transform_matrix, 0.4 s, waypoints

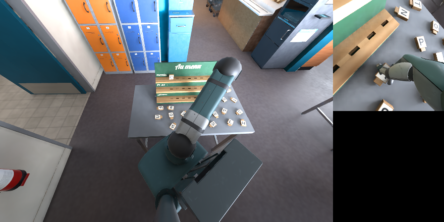R 223 -452 9, 36 48 -80, -48 -64 -60, 0, tips 57 58 111, 21 42 64, 5 42 112. Base. Head -38 58. Camera -6 130 828, 42 -33 -84, -62 -79 0
matrix: 0.797 -0.481 0.364 0.223 -0.603 -0.640 0.476 -0.452 0.004 -0.599 -0.801 0.009; gripper: 0.000; thumb: 0.057 0.058 0.111; index: 0.021 0.042 0.064; middle: 0.005 0.042 0.112
base: 0.000 0.000 0.000
head: -0.665 1.005

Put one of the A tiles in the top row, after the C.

matrix: 0.797 -0.483 0.363 0.223 -0.604 -0.634 0.482 -0.452 -0.003 -0.604 -0.797 0.023; thumb: 0.052 0.062 0.111; index: 0.021 0.042 0.065
head: -0.666 1.005
